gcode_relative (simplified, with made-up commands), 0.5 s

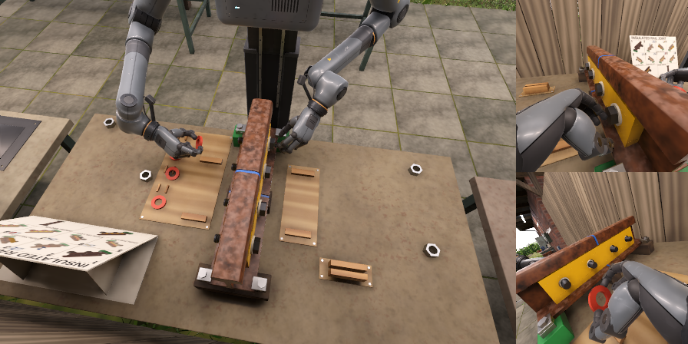R 357 -179 107, -42 75 -51, 86 51 3, 25, tips 17 18 108, 26 74 108, 6 45 63, -14 43 56. L 306 83 113, 0 -61 -79, -100 0 -1, 34, tips 16 -21 123, 26 -72 124, 6 -72 125, -13 -40 66. Base. Camera 840 87 795, -51 -8 -86, -15 99 0

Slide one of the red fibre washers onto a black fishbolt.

T1 G91 G1 X-23.8 Y48.8 Z5.2 A17.7 B18.9 C-16.6 S9.6
T2 G91 G1 X0.0 Y0.0 Z0.0 A0.0 B0.0 C0.0 S36.3
T2 M100 (index) 0.1 0.9 -0.6
